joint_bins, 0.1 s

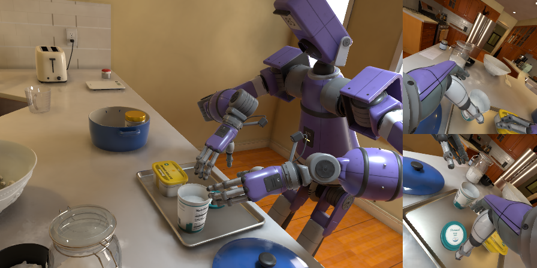R joints 77 20 -64 116 34 -94 55, 457 39 112, 2 1 -100, 94 34 2, 96, tips 15 -15 122, 21 109 123, 4 110 123, -13 110 120. L joints 71 75 -62 115 55 -22 97, 537 202 181, 30 -81 -50, -94 -35 0, 96, tips 15 11 123, 21 -105 124, 4 -106 126, -12 -106 122. Torso joints 488. Camera 954 746 588, -48 -79 -39, -87 47 11

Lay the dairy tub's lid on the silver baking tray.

132 127 133 131 134 121 129 255 128 128 128 128 128 128 128 128 128 128 128 128 128 128 128 128 128 128 128 255 128 128 128 128 128 128 128 128 128 128 128 128 128
